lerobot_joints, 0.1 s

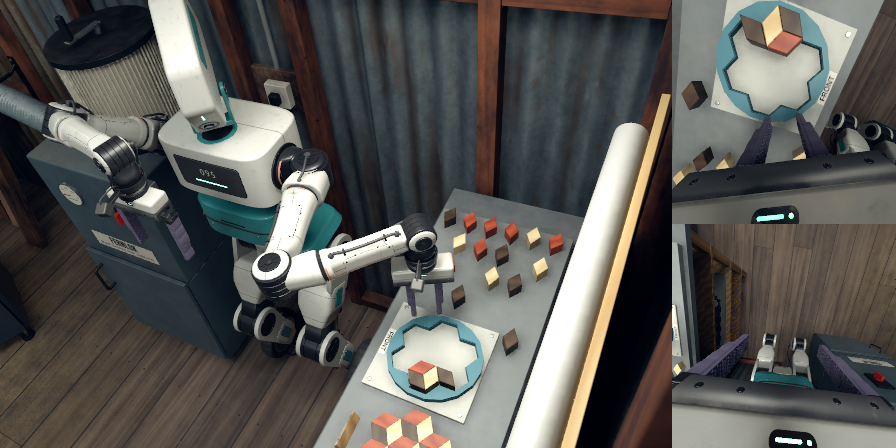R joints 134 3 -95 77 -47 97 -106, 370 42 1174, 0 0 -100, 0 -100 0, 128. L joints 90 12 83 118 -92 -96 76, 172 569 943, 1 1 -100, 45 -89 0, 46. Torso joints 344. Base. Camera 877 923 2073, -55 -43 -71, -47 87 -16
{"right_j1.pos": 133.6, "right_j2.pos": 3.3, "right_j3.pos": -95.4, "right_j4.pos": 77.0, "right_j5.pos": -46.9, "right_j6.pos": 97.2, "right_j7.pos": -105.6, "right_grip.pos": 100, "left_j1.pos": 89.5, "left_j2.pos": 12.5, "left_j3.pos": 83.3, "left_j4.pos": 118.1, "left_j5.pos": -92.0, "left_j6.pos": -96.2, "left_j7.pos": 76.2, "left_grip.pos": 36, "t1.pos": 344.3, "forward.pos": 0.0, "left.pos": 0.0, "turn_left.pos": 0.0}

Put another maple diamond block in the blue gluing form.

{"right_j1.pos": 133.6, "right_j2.pos": 3.4, "right_j3.pos": -95.4, "right_j4.pos": 77.1, "right_j5.pos": -46.9, "right_j6.pos": 97.1, "right_j7.pos": -105.6, "right_grip.pos": 100, "left_j1.pos": 89.3, "left_j2.pos": 13.2, "left_j3.pos": 82.9, "left_j4.pos": 127.3, "left_j5.pos": -93.5, "left_j6.pos": -96.0, "left_j7.pos": 65.1, "left_grip.pos": 36, "t1.pos": 344.3, "forward.pos": 0.0, "left.pos": 0.0, "turn_left.pos": 0.0}
